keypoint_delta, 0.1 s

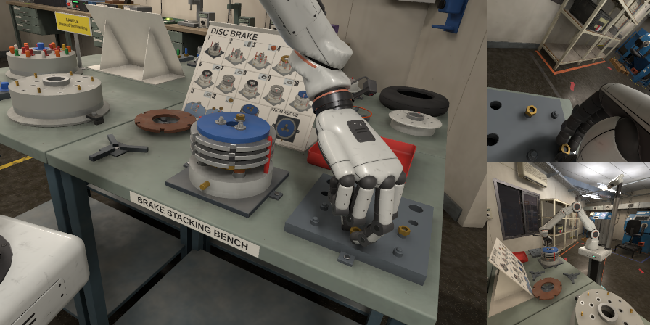R 213 342 457, 2 100 -6, 42 -6 -90, 10, tips 21 50 176, 34 81 177, 9 83 178, -14 57 92, -30 55 83. Base. Camera 1264, 3 46 89, 100 -7 0

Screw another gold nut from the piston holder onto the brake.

R500502500504499491496500509t501509497i499497499m500495498r500500496l501501496 B500500500
